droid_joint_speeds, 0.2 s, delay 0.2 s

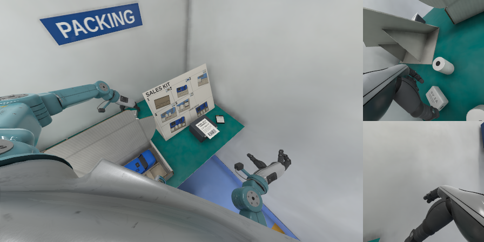R joints -22 5 -20 116 97 53 -48, 400 -243 152, 86 -1 -50, 25 -87 43, 96, tips 15 -12 123, 21 106 124, 4 106 125. L joints 46 64 -66 62 115 -44 -92, 470 494 66, 17 23 -96, -46 88 13, 49, tips 15 -3 124, 15 -90 125, 6 -44 74. Torso joints 403. Base. Head 20 54. Camera 107 25 649, 55 20 -81, 34 -94 0

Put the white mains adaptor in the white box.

[0.00, 0.00, 0.00, 0.00, 0.00, 0.00, 0.00, 0.00, 0.000, 0.000, 0.000, 0.000, 0.000, 0.000, 0.000, 0.000, 0.000, -0.04, -0.31, 0.12, -0.57, 0.10, -0.11, -0.39, 0.53, 0.000, -0.005, 0.001, 0.000, 0.000, 0.000, 0.000, 0.000, 0.007, 0.000, 0.000, 0.000, 0.00, 0.00, 0.00]
